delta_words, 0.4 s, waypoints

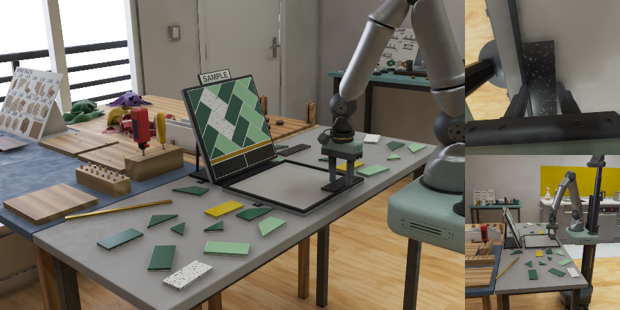R 301 549 1421, 0 100 0, -74 0 68, 44. Base. Camera 581, -1 31 95, 100 3 0

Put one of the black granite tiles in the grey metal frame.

R right 0 open 15
